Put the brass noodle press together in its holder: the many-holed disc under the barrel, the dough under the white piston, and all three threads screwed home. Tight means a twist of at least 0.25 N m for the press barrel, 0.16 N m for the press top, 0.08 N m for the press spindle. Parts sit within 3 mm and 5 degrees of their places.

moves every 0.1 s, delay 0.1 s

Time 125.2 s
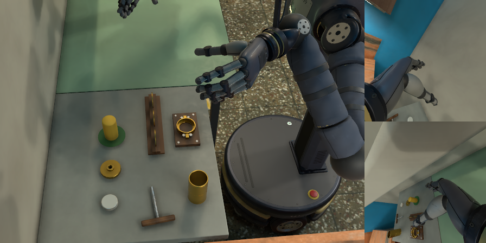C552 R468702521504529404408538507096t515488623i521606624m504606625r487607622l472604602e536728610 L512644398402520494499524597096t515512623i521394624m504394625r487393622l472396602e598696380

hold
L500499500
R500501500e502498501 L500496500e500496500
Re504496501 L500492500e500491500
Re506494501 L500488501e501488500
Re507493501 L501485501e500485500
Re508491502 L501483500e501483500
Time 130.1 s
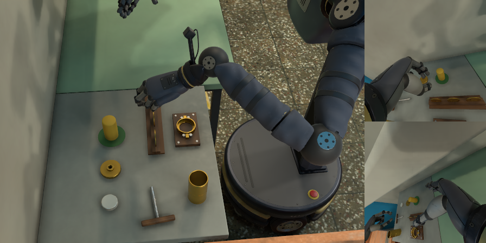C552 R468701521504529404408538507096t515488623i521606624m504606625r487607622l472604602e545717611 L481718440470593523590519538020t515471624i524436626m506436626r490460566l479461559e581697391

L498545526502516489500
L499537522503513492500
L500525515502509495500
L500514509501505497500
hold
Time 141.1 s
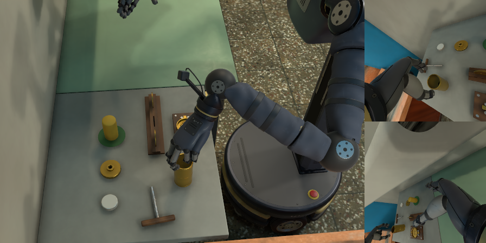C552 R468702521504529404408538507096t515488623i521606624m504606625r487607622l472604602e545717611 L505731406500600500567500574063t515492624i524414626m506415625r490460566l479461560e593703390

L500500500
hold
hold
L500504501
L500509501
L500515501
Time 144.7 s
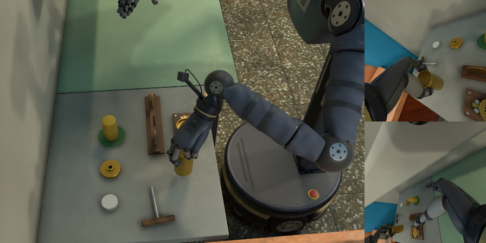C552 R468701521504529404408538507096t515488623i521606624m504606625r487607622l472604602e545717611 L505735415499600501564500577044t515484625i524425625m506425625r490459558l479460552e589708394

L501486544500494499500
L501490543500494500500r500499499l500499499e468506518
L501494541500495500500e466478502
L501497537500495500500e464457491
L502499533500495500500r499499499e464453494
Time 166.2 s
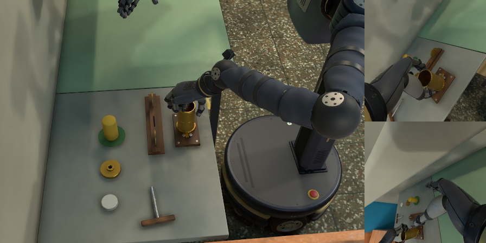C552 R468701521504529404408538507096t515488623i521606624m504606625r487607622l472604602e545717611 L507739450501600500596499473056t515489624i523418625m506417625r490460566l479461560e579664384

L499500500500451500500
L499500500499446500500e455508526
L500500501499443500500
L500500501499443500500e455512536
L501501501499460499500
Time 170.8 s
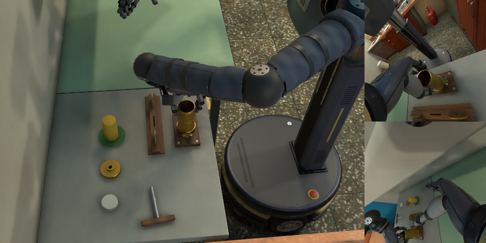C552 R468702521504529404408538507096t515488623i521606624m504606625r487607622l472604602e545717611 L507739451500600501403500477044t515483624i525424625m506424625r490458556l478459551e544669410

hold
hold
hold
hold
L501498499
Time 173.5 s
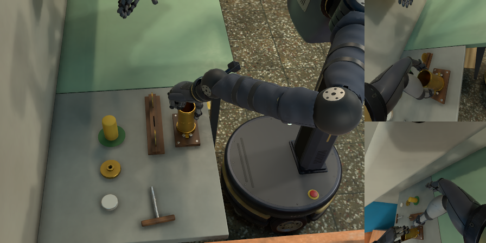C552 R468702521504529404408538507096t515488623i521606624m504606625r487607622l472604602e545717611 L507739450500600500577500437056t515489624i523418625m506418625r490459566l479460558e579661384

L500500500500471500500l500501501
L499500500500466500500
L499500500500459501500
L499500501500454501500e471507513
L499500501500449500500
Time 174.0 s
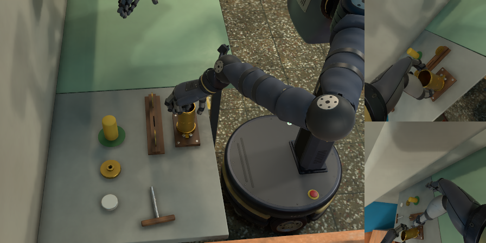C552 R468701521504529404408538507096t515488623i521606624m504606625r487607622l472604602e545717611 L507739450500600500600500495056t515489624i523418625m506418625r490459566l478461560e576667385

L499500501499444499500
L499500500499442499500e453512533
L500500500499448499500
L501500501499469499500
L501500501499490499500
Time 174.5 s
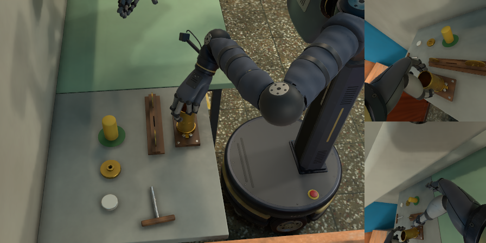C552 R468702521504529404408538507096t515488623i521606624m504606625r487607622l472604602e545717611 L507739450499600501557500582056t515489624i523418625m506418625r490459566l478461560e555672399

hold
hold
hold
hold
L500501500
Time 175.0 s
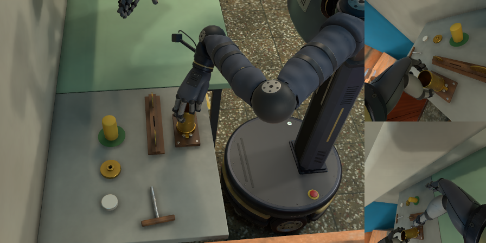C552 R468702521504529404408538507096t515488623i521606624m504606625r487607622l472604602e545717611 L507739450500600500550500587056t515489624i523418625m506418625r490459566l478461560e553673402

L500501500
hold
hold
Lt500495500i500505500m500505500
L500500500500501500500
Lt500495500i500505500m500505500
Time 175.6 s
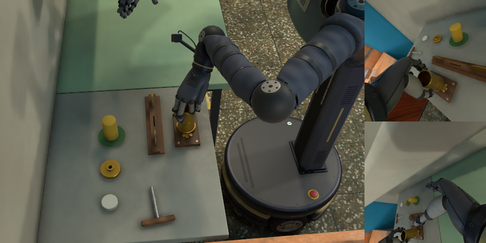C552 R468702521504529404408538507096t515488623i521606624m504606625r487607622l472604602e545717611 L507739451500600500550500587054t515488624i523419625m506418625r490459566l478461560e553673402

L500500500500501500500t500496500i500505500m500505500
L500500500500502500500t500499500i500501500m500501500
L501500500500506500500t501488498i500505499m500505498r500500498l501499499
L500500501500525500500t501477495i499510498m500510497r500500497l501500497e515491485
L500500500500546500500t502470492i499514497m500514496l501500497
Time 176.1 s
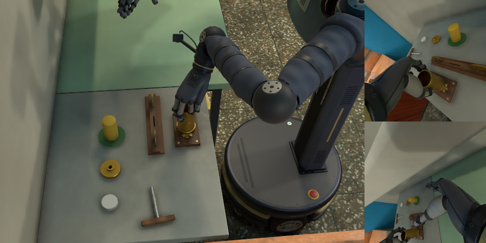C552 R468702521504529404408538507096t515488623i521606624m504606625r487607622l472604602e545717611 L507739451500600500559500581045t516483624i524423625m506423625r490459565l479461559e556672399

L501500500501556500500r500500497l501500497e543486468
L501500499501556500500t502470492i499516497m500516496r500500497l501500497
L500500500500552501500
L500500500500547501500m500515496r500500497l500500498e530487485
L500500500501541500500
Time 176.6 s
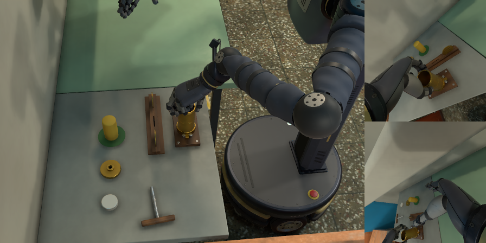C552 R468701521504529404408538507096t515488623i521606624m504606625r487607622l472604602e545717611 L507739451500600499600500503043t516482624i524424625m506424625r491460561l480461555e574667387

L500500500501534500500t501470492i498515497r499500497l500499498
L500500500501529500500
L500500500500528500500
L500500500500527500500r500499499l500499499
L499500500500527500500
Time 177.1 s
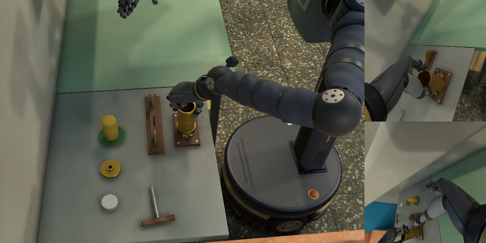C552 R468702521504529404408538507096t515488623i521606624m504606625r487607622l472604602e545717611 L507739451500600500581500442043t515482624i524424625m506424625r490460558l479460552e579661384

L499500500500527500500e496509501
L500500500500527500500r500499499l500499499e496518501
L500500500500528500500
L499499500500535500500
L500499500500542500500r500499499
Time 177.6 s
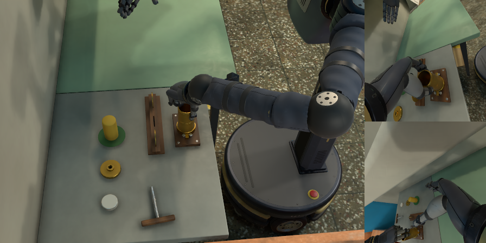C552 R468702521504529404408538507096t515488623i521606624m504606625r487607622l472604602e545717611 L507739450500600500543500409043t516483624i524424625m506424625r490458557l478458551e576665386

L500500501500548499500
L500500501500553499500e460507525
L500500501500557500500
L500500501500558500500e459501533
L500500501499558499500
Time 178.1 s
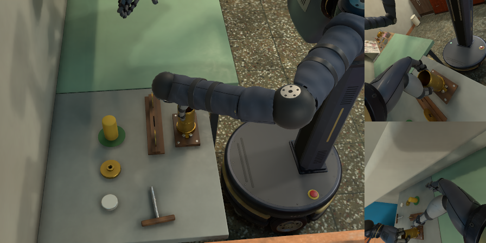C552 R468701521504529404408538507096t515488623i521606624m504606625r487607622l472604602e545717611 L507740450499600500453500412043t516483624i524424625m506424625r490458556l478458551e558670396

L500499501499558499500e466498535
L500499500499547499500
L500499500499525500500
Lt497470492i498516497m501514496
hold
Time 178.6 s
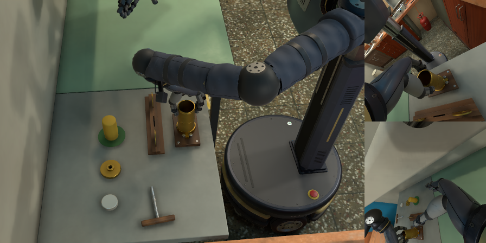C552 R468702521504529404408538507096t515488623i521606624m504606625r487607622l472604602e545717611 L507740451500600501402500478043t520482624i524424625m505425625r490458556l478458551e544669410

Lt494470492
L500499499499505500500
L500500499499513500500t493470492
L500500499499515500500
L500499499499510500500t492470492
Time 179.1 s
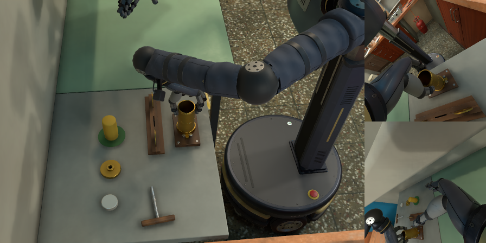C552 R468702521504529404408538507096t515488623i521606624m504606625r487607622l472604602e545717611 L507740451500600500401500487043t520482624i523424625m505425625r490458556l478458551e543669411

L500499499500504500500
Lt490470491
hold
Lt495483497i500509499m501508498
L500500500500501500500t500498500i500501500m500501500
L500500500500500500500t500501500i500499500m500499500
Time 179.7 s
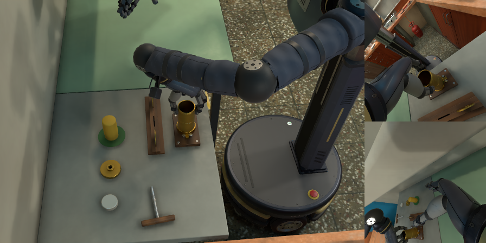C552 R468702521504529404408538507096t515488623i521606624m504606625r487607622l472604602e545717611 L507739451500600500400500494044t520482625i523423625m505424625r490458556l478458551e543669412

Lt500502500i500497500m500498500
L500497500500500500500t499503500i500497500m500497500
L500492500t498508500i500493500m500494500r500501502l500501501
L500485500500499500500t497508500m501492500r500501504l500501504e501489498
L498476500500498501500t496505500i501496500m501495500l500501503
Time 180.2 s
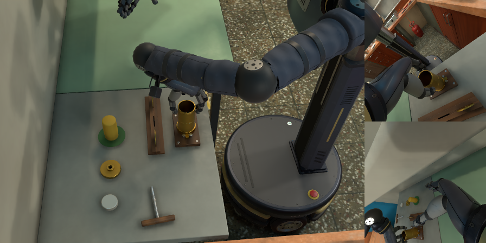C552 R468702521504529404408538507096t515488623i521606624m504606625r487607622l472604602e545717611 L507737451500600500400500493056t520489625i523417626m505418625r490458557l478459551e543667411

L491472499499492504500r500501506l501501505
L481473497500483509500t497500500l500500503
L470479496501474514500r500501505l500500503
L460487495504465517500r500500502l500500502e511493488
L454494494507461519500r500500502e512497487
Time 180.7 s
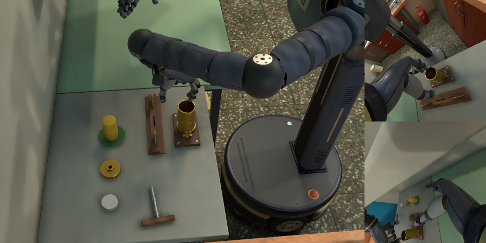C552 R468702521504529404408538507096t515488623i521606624m504606625r487607622l472604602e545717611 L495724449484599498409484462062t515492625i524415626m506415625r490460565l478460557e547661407

L452500494510460519500
L450506494513459518500l500501501
L449511493516459517500
L450516493517461516500e507519493
L453520494518465514500l501500501e503522498
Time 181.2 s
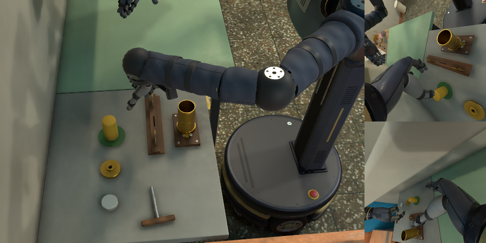C552 R468701521504529404408538507096t515488623i521606624m504606625r487607622l472604602e544717611 L470725446457590496463478410062t515492625i524415626m506415625r490460566l478461559e551666402

L461520495516471511500e501523501
L473517497512480508500
L485511498507489505500
L494505500
L499501501500499501500
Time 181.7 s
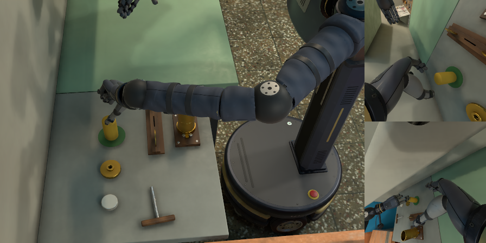C552 R468702521504529404408538507096t515488623i521606624m504606625r487607622l472604602e545717611 L451734444445583494510500401062t515492625i524415626m506415625r490460566l479461560e552676403

hold
hold
hold
L501504500t500496500i500505500m500505500
L501508500
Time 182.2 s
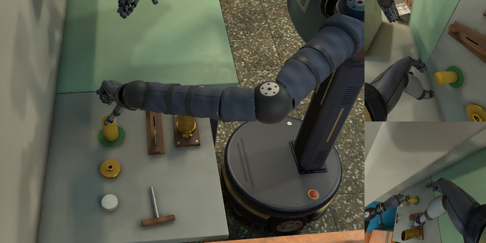C552 R468702521504529404408538507096t515488623i521606624m504606625r487607622l472604602e545717611 L451734444444583494511500401062t515492625i524415626m506415625r490460566l479461560e552676403

L501513500
L500518500t500497500l500500499
L500520499t500492499i500504500m500504499r500500498l500500498
L501520500t500499500i500501500m500501500r499500500l500501500
L501515500i500499500m500499500r500500501l500500501
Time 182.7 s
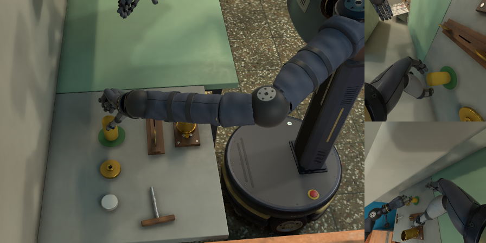C552 R468702521504529404408538507096t515488623i521606624m504606625r487607622l472604602e545717611 L451744444445583494511500401047t515484624i524422626m506421625r490460565l479461559e551682405

L500509500r500500501l500500501
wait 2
L500500500
hold
Lt500495500i500504500m500504500
Lt500494500i500505500m500505500
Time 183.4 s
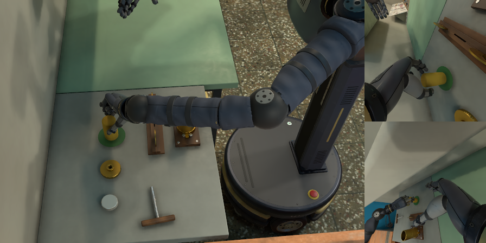C552 R468702521504529404408538507096t515488623i521606624m504606625r487607622l472604602e545717611 L451747444445583494511500401052t515487625i524419626m506419625r490460566l479461560e551684405

Li500505500m500505500
Lt500495500i500505500m500505500
Lt500495500i500506500m500505500
Li500506500m500505500
Lt500500499i500501500m500502500
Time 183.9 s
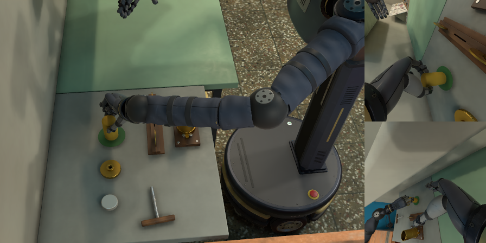C552 R468702521504529404408538507096t515488623i521606624m504606625r487607622l472604602e545717611 L451747444445583494511500401038t515480625i524427626m506427625r490460566l479461560e551684405

Lt500495498i500502499m500501499
Lt501490498i499504499m500503499r500500497l500500498
Lt501486498i499506499m500504499l501500497
L500499500t501488498m500505499r500500497
L500498500t500489498i499507499m500506498r500500497l501499497
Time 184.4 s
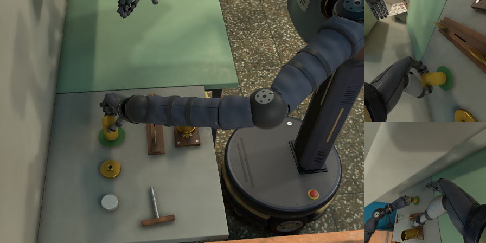C552 R468702521504529404408538507096t515488623i521606624m504606625r487607622l472604602e545717611 L451747444445583494511500401035t515478624i524428625m506428625r490460564l479461558e551684405

L500496500r500500497
L501491500r500500497l500500498e501492497
L504486501r500500497l500500498e503489494
L511477502e510485487
L520469502i500505499m500504499r500499497l500499498e516479480
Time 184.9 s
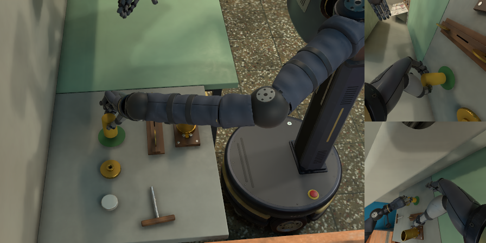C552 R468702521504529404408538507096t515488623i521606624m504606625r487607622l472604602e545717611 L451743444445583494511500401032t515477624i523430625m506430625r491460560l479460554e552681404

L531465503e524475475
L539465505e529473474
L544466506501501500500t501489498i499506499m500505499r499499499l500499499e533475475
L547470506e535479477
L549473506
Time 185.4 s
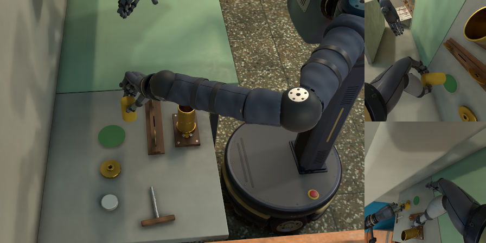C552 R468702521505529404408538507096t515488623i521606624m504606625r487607622l472604602e545717611 L469725446444583494511500401031t515476624i524430625m507430625r490459557l479459552e565668391

L551476506r500498499
L552481507
L551486507
L545494506
L536501504
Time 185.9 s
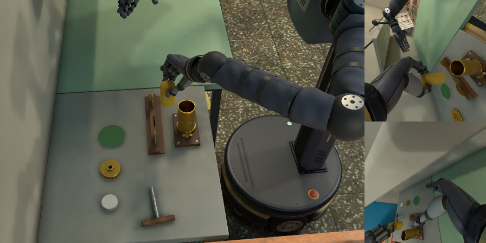C552 R468701521505529404408538507096t515488623i521606624m504606625r487607622l472604602e545717611 L500713450444582494511501401030t515476624i523430626m507430625r490457556l478458551e591663381

L522506503
L509507501
L503504500
hold
hold
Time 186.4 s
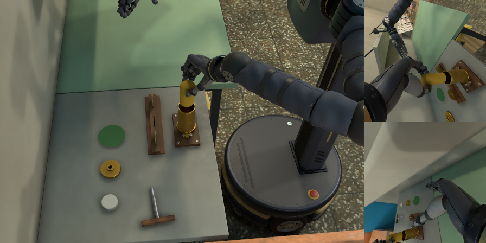C552 R468702521504529404408538507096t515488623i521606624m504606625r487607622l472604602e545717611 L508715451444583495511500401030t515475624i523430626m507430625r490457556l478458551e596664380

hold
hold
hold
L499502500e498496501
L499504500
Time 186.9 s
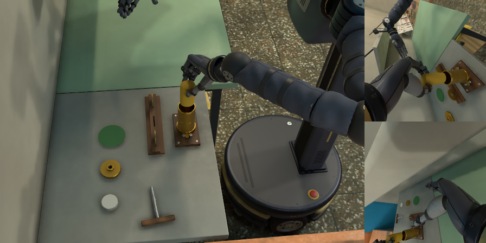C552 R468702521504529404408538507096t515488623i521606624m504606625r487607622l472604602e545717611 L508716451444583495510501401030t515475624i523430625m507430625r490457556l478458551e596664380

L499509500499500499500
L500515500
L500519500
L500521500
L501521500
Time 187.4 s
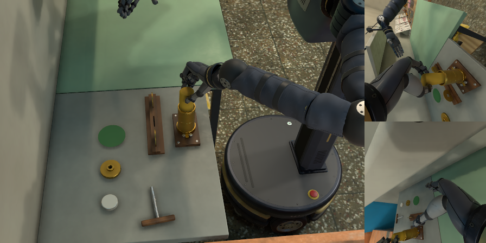C552 R468702521504529404408538507096t515488623i521606624m504606625r487607622l472604602e545716611 L507723451445583494510500401030t515475624i523430626m507430625r490457556l478458551e593664380

L501520500
L500516500
L500510500
L500504500
hold
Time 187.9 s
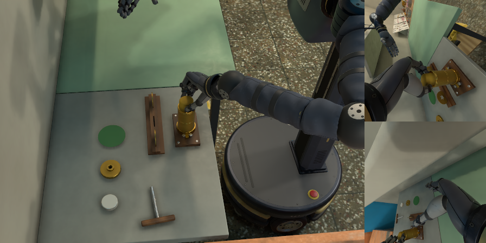C552 R468702521504529404408538507096t515488623i521606624m504606625r487607622l472604602e545716611 L507731451445583494510500401030t515476624i523431625m507430625r490457556l478458551e592666380

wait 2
Lt500495499i500503499m500502499
L500502500501499500500t500499500i500499500m500500501
Lt500501500i500498500m500498500
L501500500t500502500i500496500m500497500
L500496500t500503500i500495501m500496500
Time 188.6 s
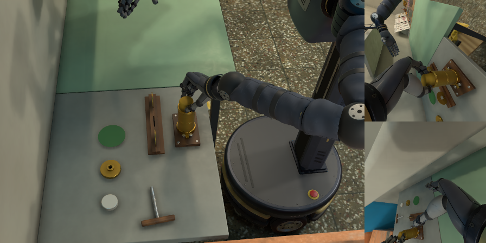C552 R468701521504529404408538507096t515488623i521606624m504606625r487607622l472604602e545716611 L508732451445583495511501401033t515478624i523430625m507429625r490457556l478458551e592667380

L498491499500498500500t500508500i500490501m500492500r500501502l500501502
L494488493503494500500t500508500i501491500m500492500r500504503l500501504
L488490485506488500500i501494500r500501505l500501503
L478498473510479501500t500503500r500501503l501502503
L470507464513472501500r500499505l501502503
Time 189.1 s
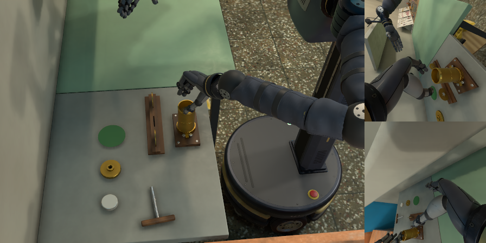C552 R468702521504529404408538507096t515488623i521606624m504606625r487607622l472604602e545716611 L505727447446584493521505402051t515486624i524419626m507420625r490460559l478460555e594666380

L468513462515470500500l501501503
L469515462515470500500r500499503e500519501
L467515460515469499500r500500502l500500502
L464516457517466497500
L462516455518463495500l500500501
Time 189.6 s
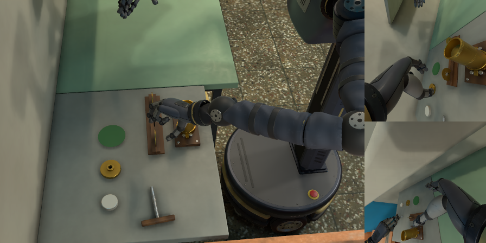C552 R468701521504529404408538507096t515488623i521606624m504606625r487607622l472604602e545717611 L486735424454588487573530439053t515487624i524419626m507420625r490459565l479461559e592676381

L461517454518462493500r500501501
L460516453517461490500
L460517453516461487500
L462515458513463486500
L467513463510467485500
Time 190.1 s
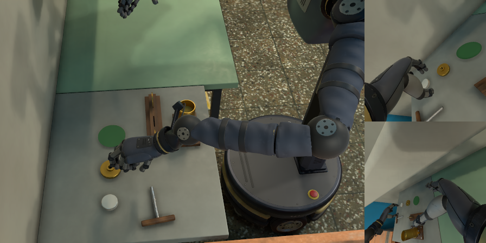C552 R468701521504529404408538507096t515488623i521606624m504606625r487607622l472604602e545717611 L467744401477597492597524506053t515487624i524419626m507420625r490460566l479461559e578685387

L473511470507473487500
L481508479504480490500
L488505488502487493500
L495501495
hold
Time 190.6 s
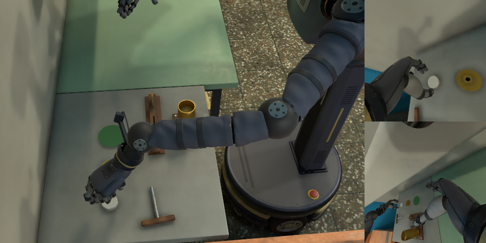C552 R468702521504529404408538507096t515488623i521606624m504606625r487607622l472604602e545717611 L455750387500600501587500550053t515487624i524419626m507420625r490460566l479461559e556687402

hold
L500500500
hold
hold
hold
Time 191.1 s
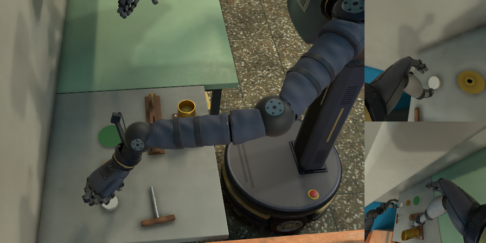C552 R468702521504529404408538507096t515488623i521606624m504606625r487607622l472604602e545717611 L455749386500600500586500551053t515487624i524419626m507420625r490460566l479461559e555687403

L501506500
L501512500
L501519500500499500500
L500523500
L500520501
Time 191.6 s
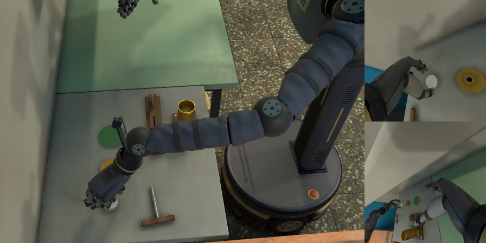C552 R468702521504529404408538507096t515488623i521606624m504606625r487607622l472604602e545717611 L455757386500600500586499552053t515487624i524419626m507420625r490460566l479461559e554691405

L500512500
L501506500
hold
L500500500
hold
Lt500496500i500504499m500504500
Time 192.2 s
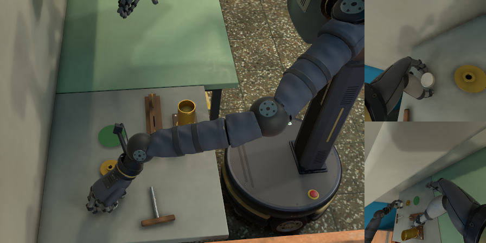C552 R468702521504529404408538507096t515488623i521606624m504606625r487607622l472604602e545717611 L455761386500600500586500552053t515487624i524419626m507420625r490460566l479461559e554692406

Lt500495500i500505499m500505500
Lt500495500i500505500
Lt500496500i500505500m500505500
Lt500496500i500504500m500505500
Lt500496500i500505500
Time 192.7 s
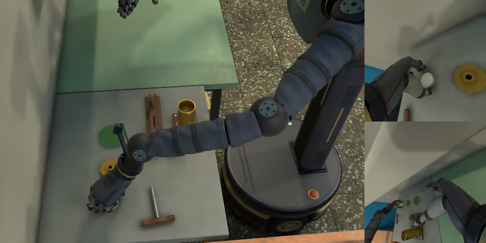C552 R468702521504529404408538507096t515488623i521606624m504606625r487607622l472604602e545717611 L455761386500600500586500552040t515482625i524426625m507426625r490460566l479461559e554692406

Lt500501500i500504500m500499500
Lt500498500i499500500m500501500
Lt500493499i499501500m500503499r500500499l500499499
Lt501489498i500502499m499505499r500500497l501500497
Lt501492499m499504499l501500497
L500498500t501492499i500504499r500500497l501499497
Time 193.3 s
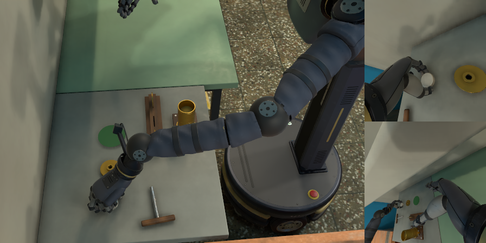C552 R468702521504529404408538507096t515488623i521606624m504606625r487607622l472604602e545717611 L455761386500600500586500552039t515481624i523427625m506427625r490460565l479461558e554692406

L500496500t500493499r500500497l501499498
L501492501500501500500r500500497l500500498e502492495
L502489503500502500500r500500497l500500498e505493493
L507482509500507500500e513492485
L514477518500513500500r500499498l500499498
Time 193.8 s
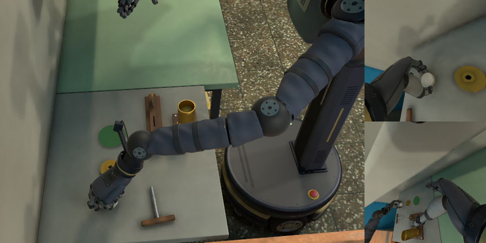C552 R468702521504529404408538507096t515488623i521606624m504606625r487607622l472604602e545717611 L455758387500600500586500550039t515480624i524427625m506427625r491460560l479460554e555690404

L523474526500520500500t500492499m500505499r500499498
L529475534501526500500t500491499l500499498
L532477538501528500500t500490498i499505499m500506498r499499498
L532478540501529499500t501489498l500499499
L532480541501530499500t501488498i499506499m500507498r499499499
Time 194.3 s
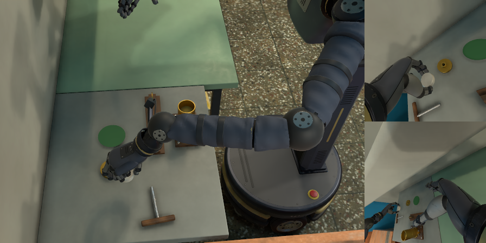C552 R468701521505529404408538507096t515488623i521606624m504606625r487607622l472604602e545717611 L468745402499600499599501513038t515480624i524427625m506427625r490459557l479459552e570684391

L532481541500531499500r500498499
L533482541500531499500e516490491
L533482541501530499500e512489493
L534483541501531499500
L534484541501531500500
